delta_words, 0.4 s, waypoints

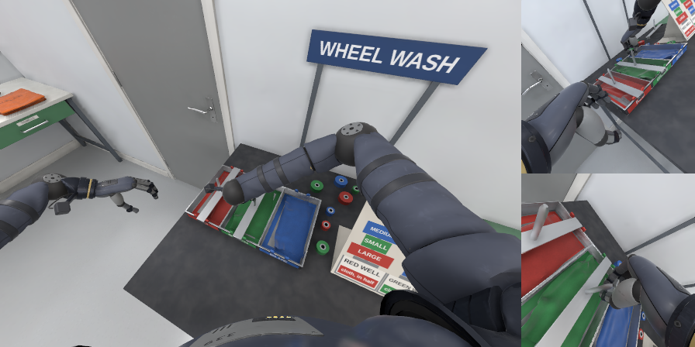R -23 594 384, 18 98 2, 22 -6 97, 1, tips 15 36 124, 16 58 126, 7 45 63, -10 43 56, -22 42 51. L -402 544 325, 35 93 -5, -75 25 -61, 60, tips 15 -9 124, 21 -84 125, 4 -84 125, -13 -84 122, -27 -86 109. Base. Head -8 50. Camera 711, 0 77 64, 100 0 0

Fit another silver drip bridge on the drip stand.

R right 0 open 12t500488500i499511500m500499504r500499504l500499501 L right 0 close 1t500500500i500500500m500500500r500501500l500501501 B500500500
